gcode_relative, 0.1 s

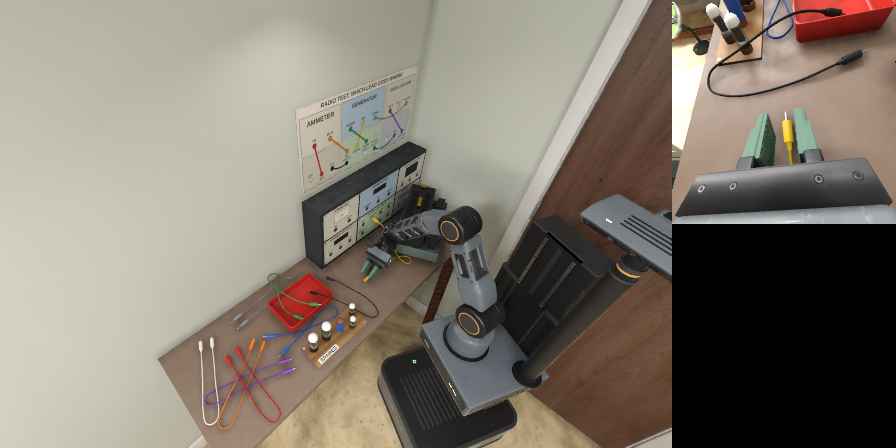R 311 -322 37, 73 42 -55, 50 -87 0, 25. Base. Camera 689 394 1039, -24 -69 -68, -95 32 1

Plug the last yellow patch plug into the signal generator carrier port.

G91 G1 X-0.7 Y-0.1 Z-2.0
